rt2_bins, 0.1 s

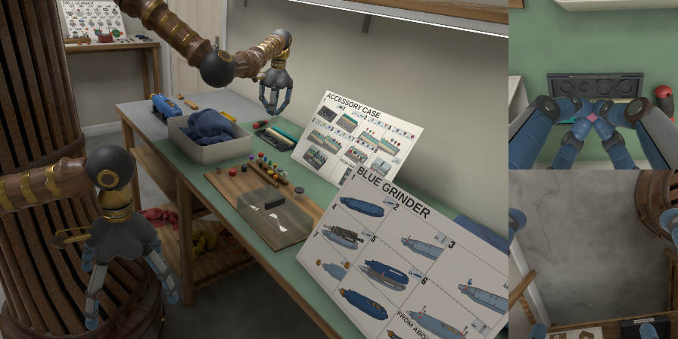R 503 -303 57, 0 0 -100, 0 100 0, 195, tips 0 -110 179, 109 0 179, 0 109 179, -109 0 179. L 539 624 150, -1 -1 -100, -99 -15 1, 8, tips 0 13 179, 15 0 178, 0 -15 179, -13 0 178. Base. Camera 903 -734 663, -26 83 -50, 94 34 7

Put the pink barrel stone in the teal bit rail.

0 128 128 128 128 128 128 0 128 128 128 128 128 128 128 128 128 128 128 128 126 146 124 127 128 129 255 128 128 128 128 128 128 128 128 128 128 128 128 128 128 128
